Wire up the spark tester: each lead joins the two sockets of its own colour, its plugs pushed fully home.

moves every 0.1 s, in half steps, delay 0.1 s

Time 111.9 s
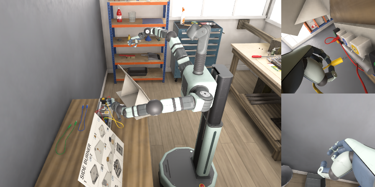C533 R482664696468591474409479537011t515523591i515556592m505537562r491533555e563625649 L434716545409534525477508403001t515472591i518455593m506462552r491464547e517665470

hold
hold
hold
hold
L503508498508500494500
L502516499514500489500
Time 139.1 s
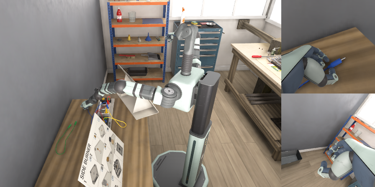C533 R569664730459591497446479582011t515523591i515556592m505537562r491533555e609625644 L392743575485589544595500533010t514477591i514444592m505464562r491467556e469664522

L501508496
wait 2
Lt500499500i500502500
L501504496t500495500i501505500
hold
Li501505500
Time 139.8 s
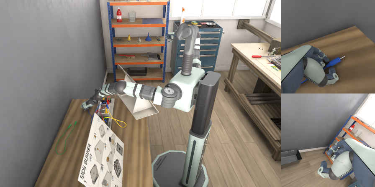C533 R569664729459591497446479582011t515523591i515556592m505537562r491533555e609625644 L392744575485589544595500533008t515476590i515446591m505464562r491467556e469665523

Li500505500
L502502497i500505500
L502494497t499498500i500503500
L502484497t499500499i500502499r500500499
L501462496t500495497i501506496m500500498r500500498
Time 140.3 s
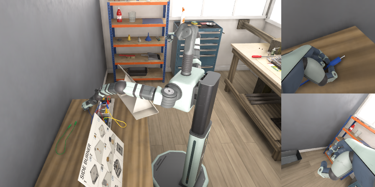C533 R569664730459591497446479582011t515523591i515556592m505537562r491533555e609625644 L392744575485589544595500533002t515472591i515452592m505464562r491467556e469665523

L501442496t501494497i502507496m500500497r500500497
L502428497i501506498
L504424498t500501502i499498503m500499502r500500501
L505434493t499499502i499500502
L504452491t500497502i500500502
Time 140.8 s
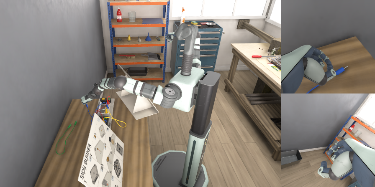C533 R569664729459591497446479582011t515523591i515556592m505537562r491533555e609625644 L392729575485589544595500533000t515468589i516458590m505464560r491467553e469654520

L503476492t500496500m500500501
Lt500495500i500501500
Lt501496498i501505497m500500499
L502504497t500498498i500504497m500500498r500499498
L503528492t500501499i500500499r500500499
